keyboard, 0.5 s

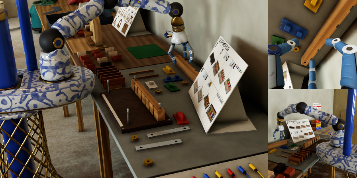R 204 671 2054, 13 99 5, 97 -14 22, 75, tips 0 -45 147, 39 22 147, -40 23 147. Base. Camera 1638, -2 37 93, 100 7 0

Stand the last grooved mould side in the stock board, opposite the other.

> d36 f11 w59 i1 l1 x1
